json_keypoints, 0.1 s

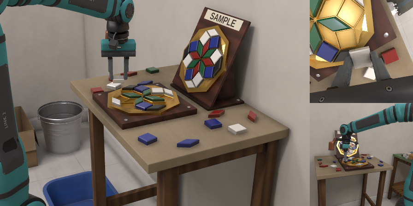R 490 275 78, -1 1 -100, -94 35 1, 37. Camera -67 -995 579, 44 80 -40, 88 -48 1
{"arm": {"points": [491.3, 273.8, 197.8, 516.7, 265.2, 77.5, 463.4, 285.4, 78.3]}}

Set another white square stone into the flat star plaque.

{"arm": {"points": [503.3, 235.9, 187.0, 523.5, 226.3, 66.7, 480.2, 245.5, 67.3]}}
